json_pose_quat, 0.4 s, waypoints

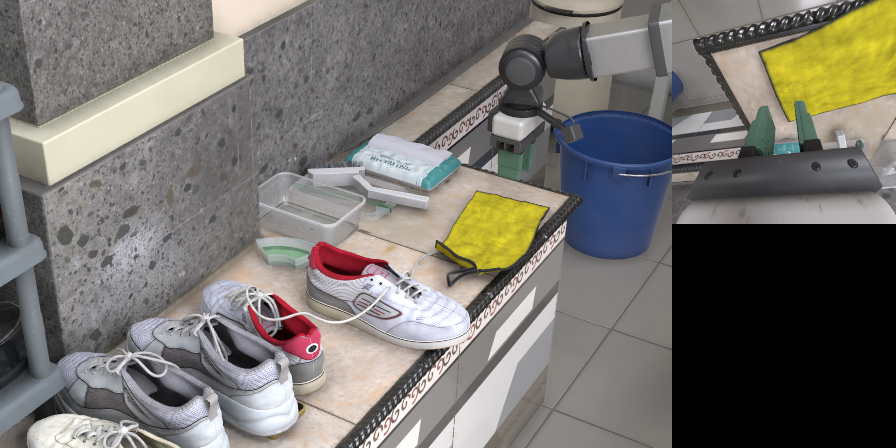R 121 -650 527, 0 0 -100, 100 -1 0, 28. Camera 1646 -22 1394, -72 -46 -52, -54 84 0
{"arm": {"position": [0.121, -0.650, 0.527], "rotation": [0.001, -0.709, -0.705, 0.001], "gripper": 0.028}}

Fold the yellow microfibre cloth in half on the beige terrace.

{"arm": {"position": [0.129, -0.649, 0.466], "rotation": [0.001, -0.665, -0.747, 0.000]}}
